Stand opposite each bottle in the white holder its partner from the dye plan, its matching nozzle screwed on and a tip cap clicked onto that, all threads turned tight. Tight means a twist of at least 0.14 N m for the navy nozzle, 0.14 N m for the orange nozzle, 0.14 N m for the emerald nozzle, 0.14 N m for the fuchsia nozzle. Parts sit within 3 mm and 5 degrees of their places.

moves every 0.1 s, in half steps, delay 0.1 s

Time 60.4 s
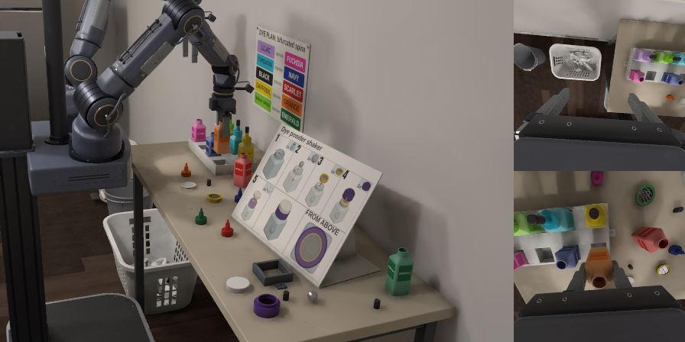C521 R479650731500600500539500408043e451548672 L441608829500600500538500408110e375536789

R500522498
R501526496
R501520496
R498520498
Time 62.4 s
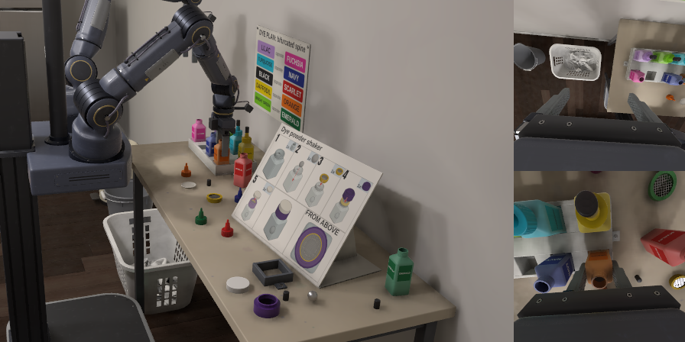C521 R479667731500600500539500408046e457555677 L441608829500600500538500408110e375536789

hold
hold
hold
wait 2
R498470498
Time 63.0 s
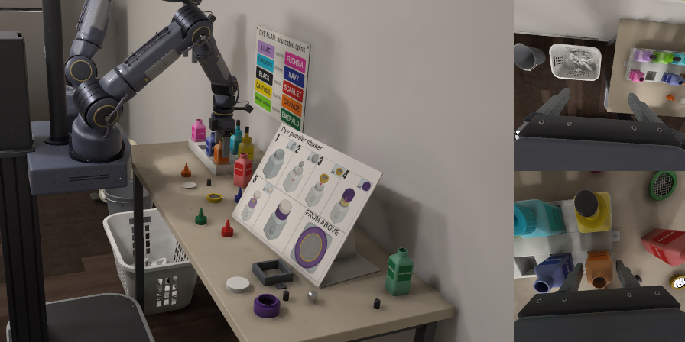C521 R479667731500600500539500408061e457556677 L441608829500600500538500408110e375536789

R501436496502502500507
R510404490502512498500
R525388478500524500500
R544382466500542500500
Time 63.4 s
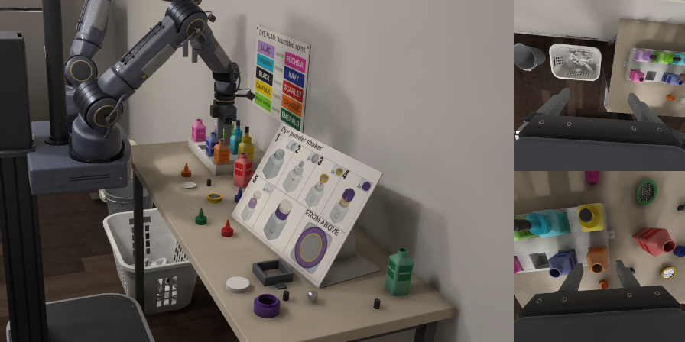C521 R483646728501600500528500404068e451548670 L441608829500600500538500408110e375536789

R558388455500556500500
R566394448500564500500
R568394444500566500500
R568396446500566500500e494492480
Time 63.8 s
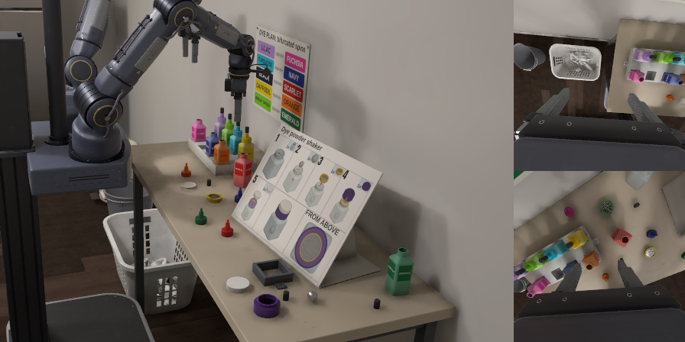C521 R495627719501600500488501401068e445542663 L441608829500600500538500408110e375536789

R561404451500562500500
R551420459500550500500
R535444470498536500500
R518470483498520500500
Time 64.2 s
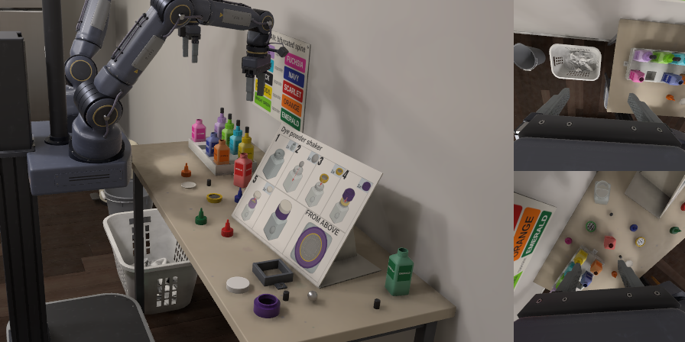C521 R506610711501600500453500412068e445541662 L441608829500600500538500408110e375536789

hold
R498498498500500500500
R498500498
hold
B500496500
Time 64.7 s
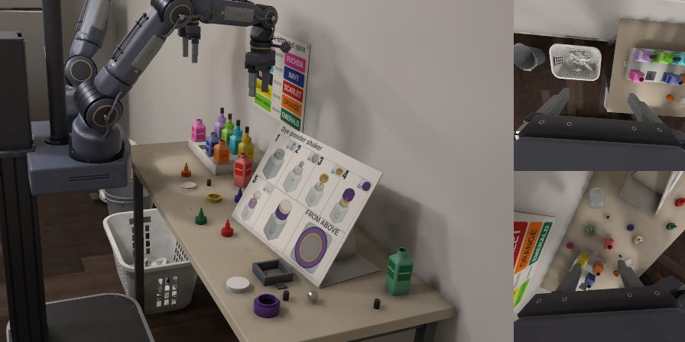C521 R507609710500600500451500413068e445542662 L441608829500600500538500408110e375536789

B500490500
B500481500
B500474500
B500466500
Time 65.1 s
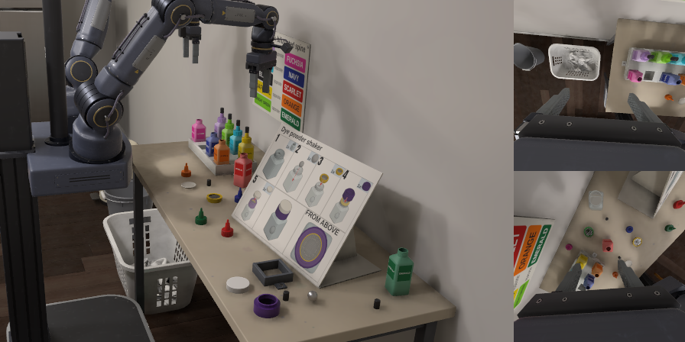C521 R509609704500600500451500413068e448542655 L444608823500600500538500408110e378536782

B500459501
B500453501
B500448501
B500443500
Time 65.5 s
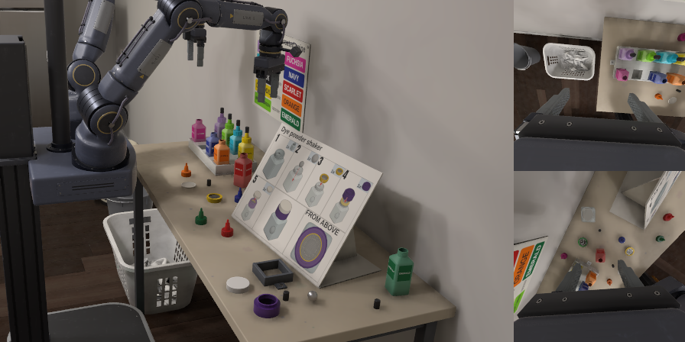C521 R515609690500600500451500413068e455542638 L450608808500600500539500408110e385536765

B500436500
B500432500
B500430501
B500427501
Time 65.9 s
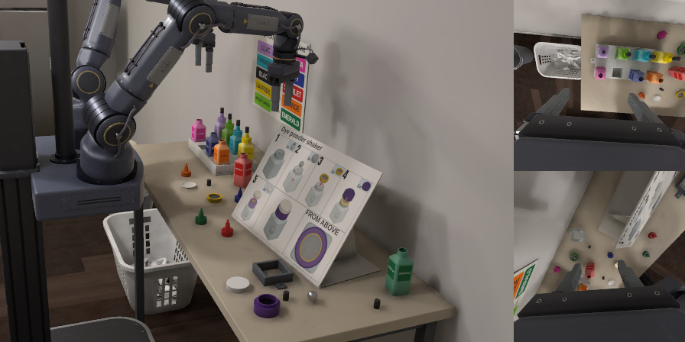C521 R527609662500600500451500413068e466542613 L461608780500600500539500408110e395536740

B500427501
B500425500
B500424500
B500425500
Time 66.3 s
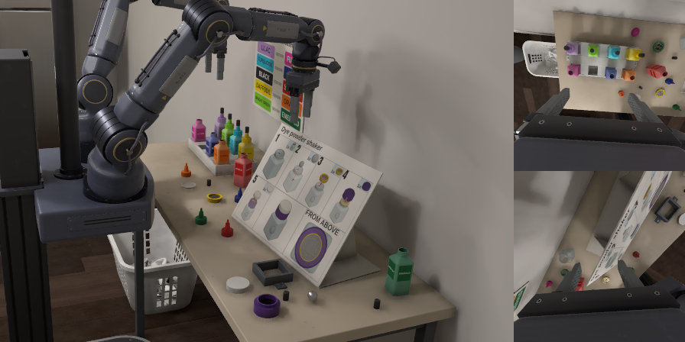C521 R539609633500600500451500413068e478542584 L473608752500600500539500408110e407536711

B500428501
B500430501
B500433501
B500437500
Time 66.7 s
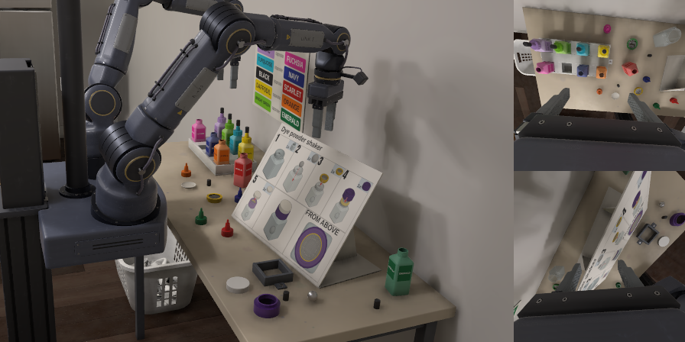C521 R550609606500600500451500413068e489542558 L484608725500600500539500408110e418536684

B500441500
B500447500
B500452501
B500458501
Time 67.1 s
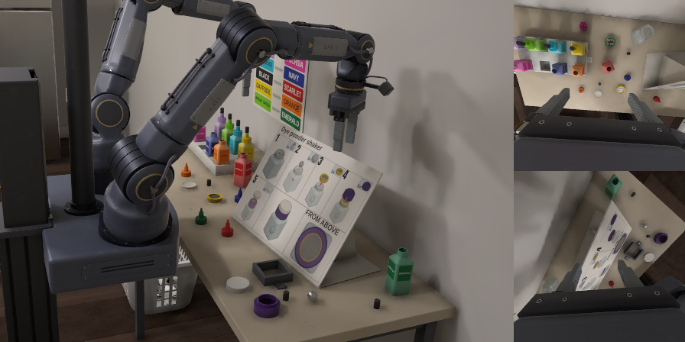C521 R559609586500600500452500412068e498542537 L493608704500600500539500408110e427536663

B500466500
B500473500
B500481500
B500489500
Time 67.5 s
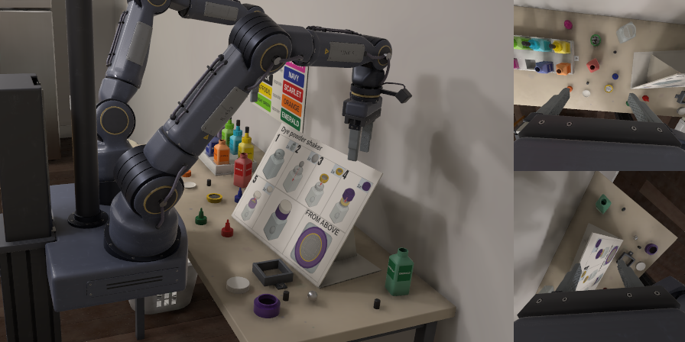C521 R564609575500600500452500412068e503542526 L498608693500600500539500408110e432536652

hold
hold
R502476498500506500500
R513462488500516500500
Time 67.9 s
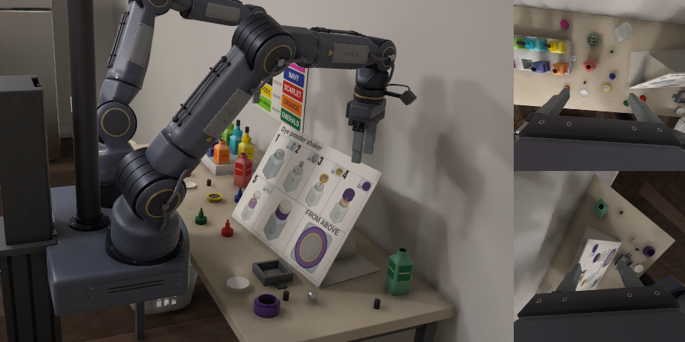C521 R565608574500600500450500413068e503542525 L498608692500600500539500408110e432536651

R540492465500542500500
R564544448500566500500
R573584442500574500500
R564600448500568500500
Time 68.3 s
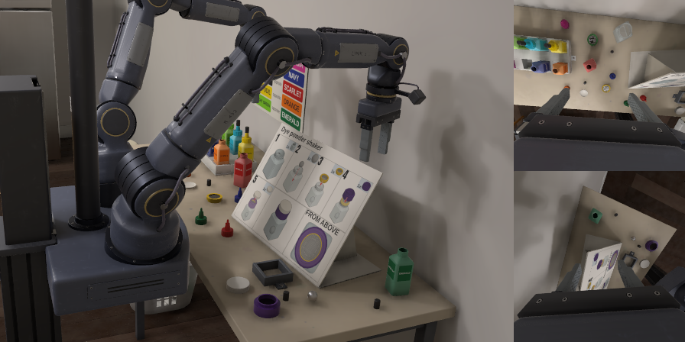C521 R574611567500600500425500434068e509546526 L498608692500600500539500408110e432536651

R554610456500558500500
R547616461500552498500
R542610466500544498500
R535604469500538498500
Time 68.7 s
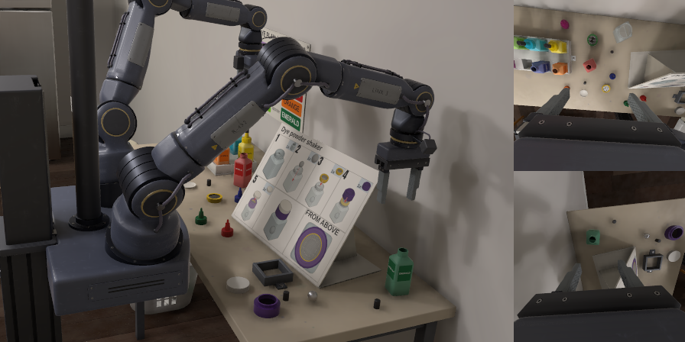C521 R586634558500600500405500470068e518555528 L498608692500600500539500408110e432536651

R525586479500526500500
R510562490500512500500
R501532496500504498500
hold
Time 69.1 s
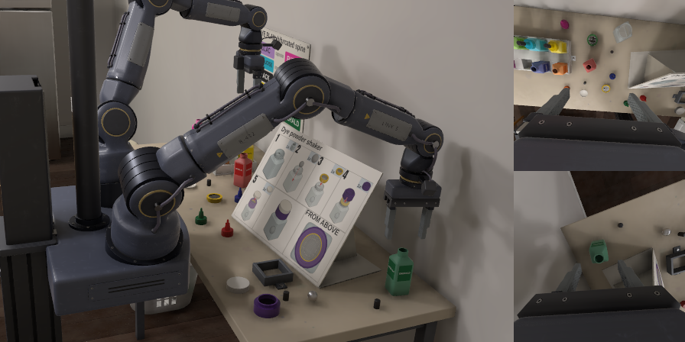C521 R590651554499600500401499486068e523562529 L498608692500600500539500408110e432536651

R498498500
hold
R498500500500498500500
R498506500500488500500
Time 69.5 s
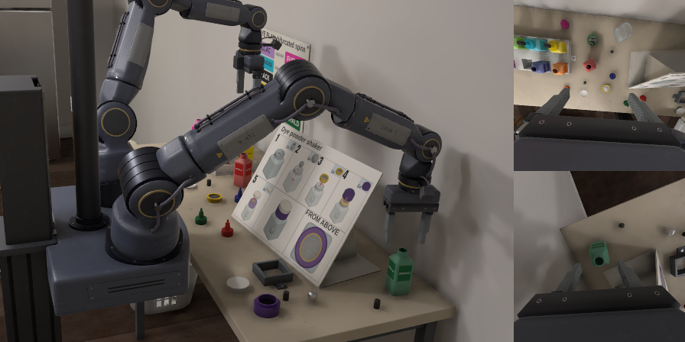C521 R590651555500600500401500485068e522562529 L498608692500600500539500408110e432536651

R498518500500480500500
R498532500500482500500
R498544500
R498552500
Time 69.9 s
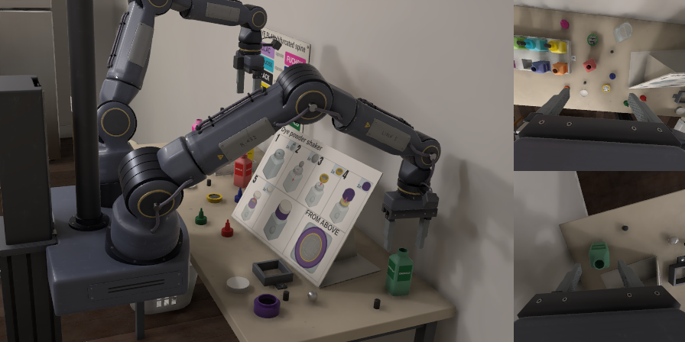C521 R590658555500600500403500475068e524565529 L498608692500600500539500408110e432536651

R496554497e518530500
R496546497
R498534500
R498518500
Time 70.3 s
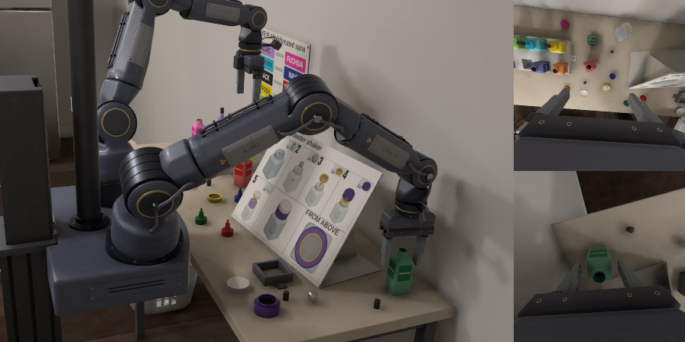C521 R590668555500600500403500475068e527569529 L498608692500600500539500408110e432536651

hold
hold
R498498498500500500472
hold
hold
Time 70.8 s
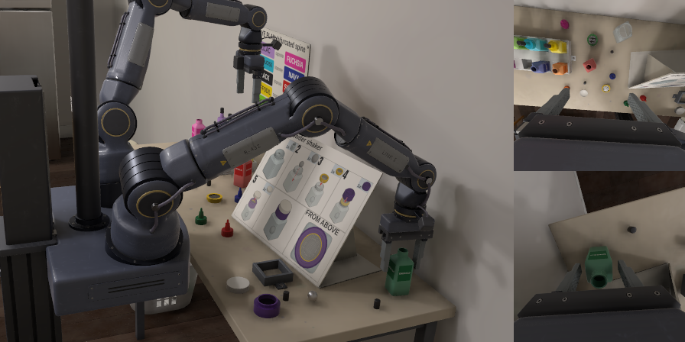C521 R590668554500600500403500475060e527570529 L498608692500600500539500408110e432536651

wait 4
R498498500500500500496
hold
hold
hold
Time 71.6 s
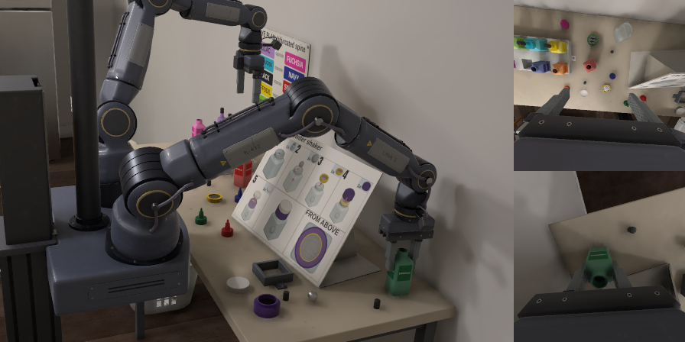C521 R590668555500600500403500475043e527570529 L498608692500600500539500408110e432536651

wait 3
R498468500
R498436500
R500396500
R498378500
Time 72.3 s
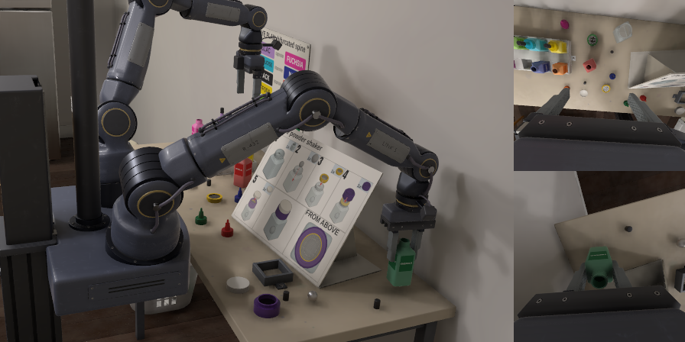C521 R590654555500600500403500475043e524564529 L498608692500600500539500408110e432536651

R496362501500498500500
R491362504500496500500
R485364513500492500500
R479366520500488500500
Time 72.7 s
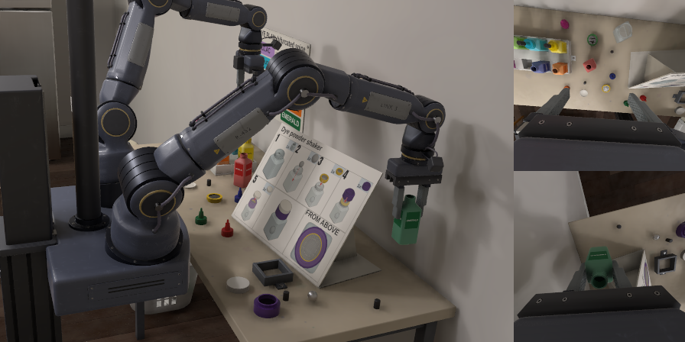C521 R588625557500600500404500471043e517554528 L498608692500600500539500408110e432536651

R476368526500484500500
R471370531500480500500
R458380546500470500500
R440398561500460502500
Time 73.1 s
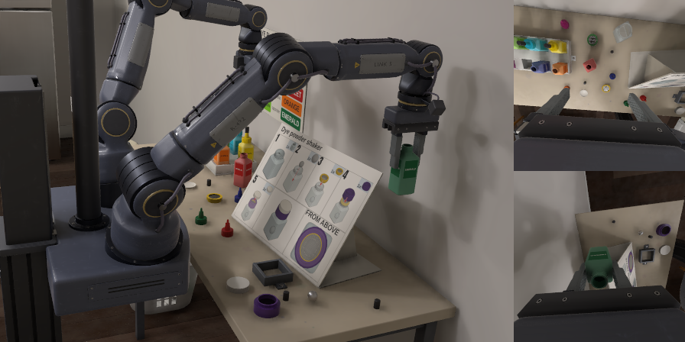C521 R583602563501600500409501458043e511549530 L498608692500600500539500408110e432536651

R424434580500448502500
R413464594500440500500e470476518
R410488598500438500500
R416494591500442500500
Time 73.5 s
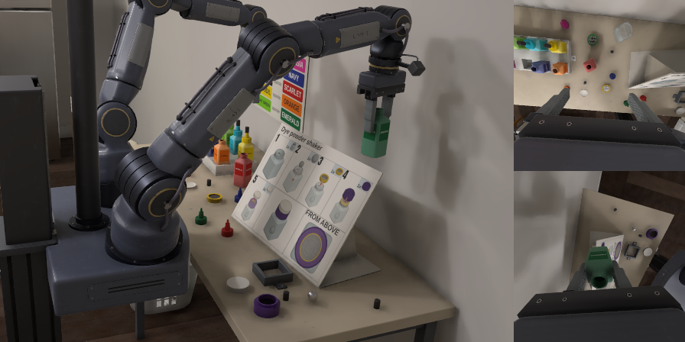C521 R566593581500600500433500426043e504544534 L498608692500600500539500408110e432536651

R429500575500452500500
R448500553500464500500
R472500527
R491498506502494500500
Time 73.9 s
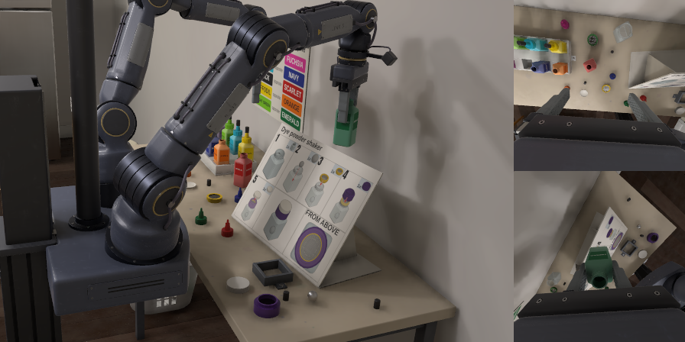C521 R555593594501600499455500411043e501542537 L498608692500600500539500408110e432536651

hold
hold
hold
hold
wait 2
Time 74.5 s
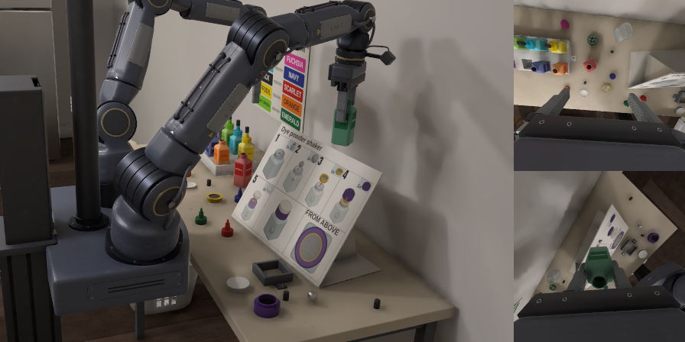C521 R555593594500600500456500410043e501542537 L498608692500600500539500408110e432536651

hold
B500501500
B500506500
B500514500
B500523500
R495498503 B500530500
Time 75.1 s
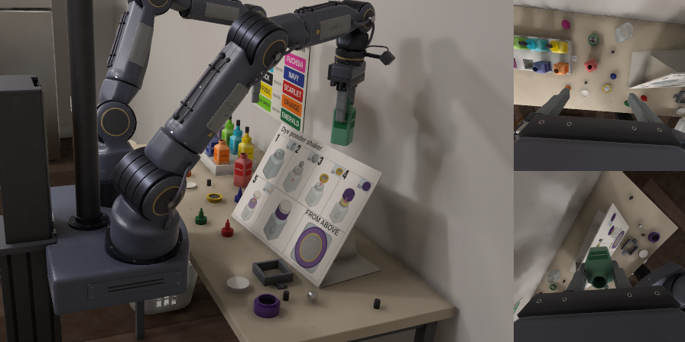C521 R554593596500600500456500410043e499542542 L497608695500600500539500408110e430536656

B500538500
B500544500
B500551500
B500557500
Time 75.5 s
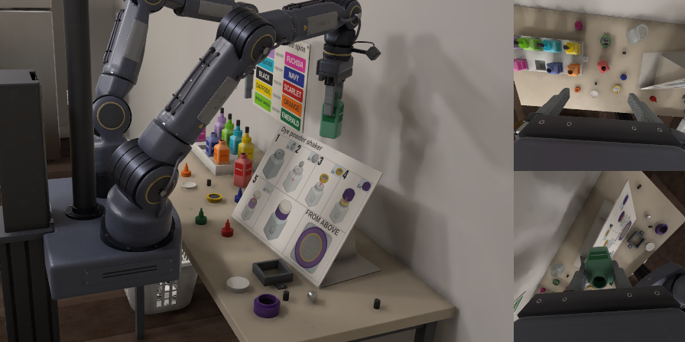C521 R548593611500600500456500410043e492542558 L490608710500600500539500408110e423536672

B500562500
B500565500
B500568500
B500573500
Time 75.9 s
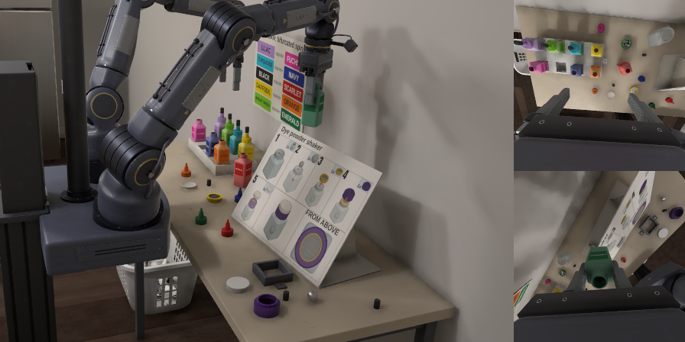C521 R537593635500600500456500410043e481542583 L480608734500600500539500408110e413536697

B500574500
B500575501
B500574501
B500574500
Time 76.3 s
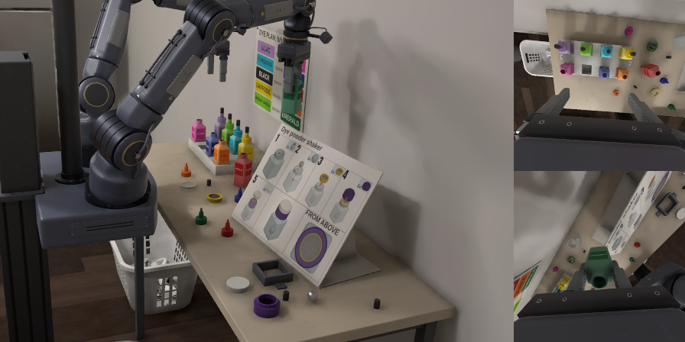C521 R524593668500600500456500410043e469542611 L466608767500600500539500408110e400536726

B500573500
B500571500
B500569500
B500564500
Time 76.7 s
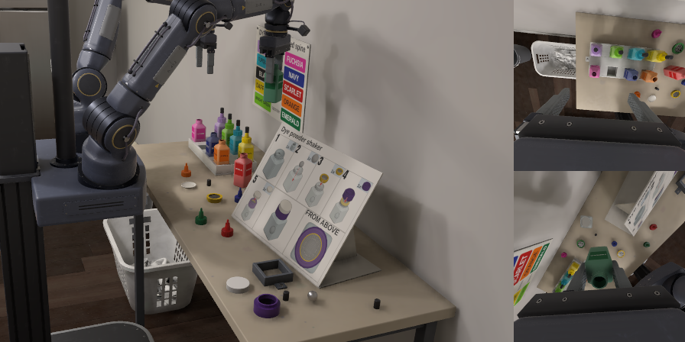C521 R512593695500600500456500410043e458542639 L455608794500600500539500408110e389536753

B500559500
B500554500
B500550500
B500542500
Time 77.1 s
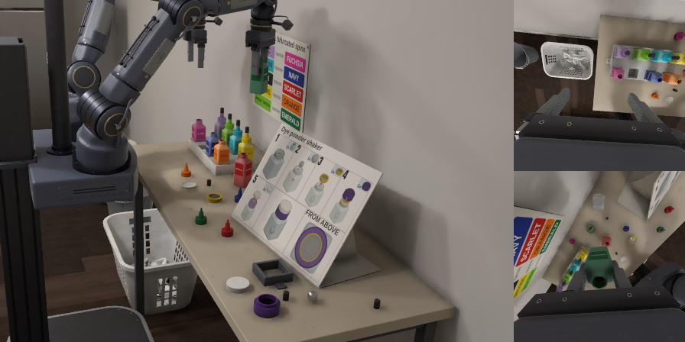C521 R503593716500600500456500410043e449542660 L446608815500600500539500408110e380536774

B500534500
B500527500
B500520500
B500512500
